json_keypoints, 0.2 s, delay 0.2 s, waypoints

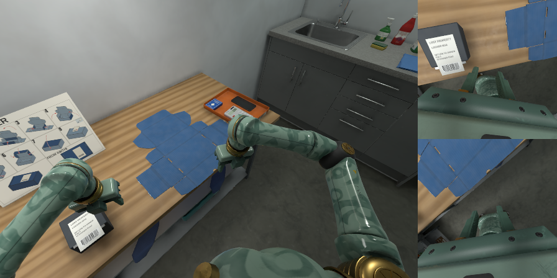R 522 -139 983, 14 10 -98, -2 -99 -11, 40. L 527 247 977, 14 -9 -99, -2 -100 9, 40. Base. Camera 193 64 1551, 62 -25 -74, -36 -93 1
{"right": {"points": [505.1, -151.0, 1101.0, 523.0, -108.6, 986.1, 521.8, -168.7, 979.6]}, "left": {"points": [510.7, 257.6, 1095.3, 526.8, 217.1, 979.6, 528.0, 276.7, 974.4]}, "base": [0.0, 0.0, 0.000]}

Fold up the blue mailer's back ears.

{"right": {"points": [506.3, -152.2, 1101.1, 523.9, -108.8, 986.5, 522.6, -168.8, 979.5]}, "left": {"points": [510.3, 258.4, 1094.9, 526.8, 216.7, 979.7, 528.3, 276.2, 973.9]}, "base": [8.1, -12.3, 0.013]}
